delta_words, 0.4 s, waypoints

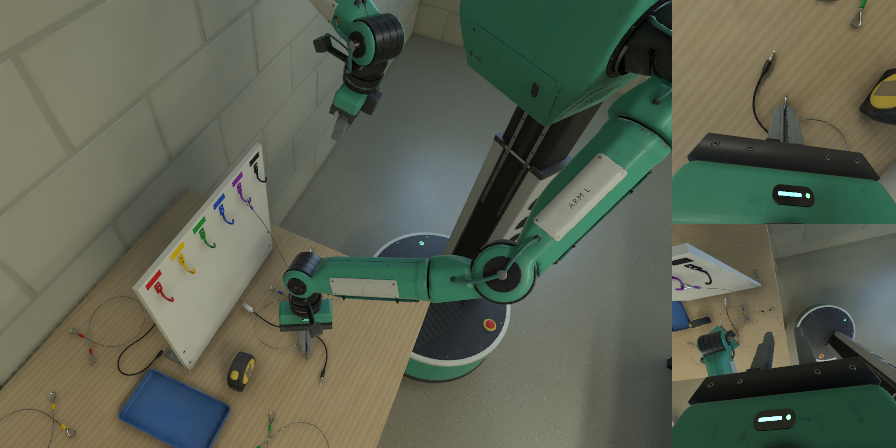R 45 591 677, -19 98 8, 42 1 91, 30. L -13 963 371, 3 94 -35, -100 1 -7, 3. Base. Camera 1778, 5 80 60, 100 -6 0

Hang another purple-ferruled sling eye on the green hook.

R right 0 L left 6 up 40 tipaway 6 cw 20 tipleft 6 close 3 B500500500
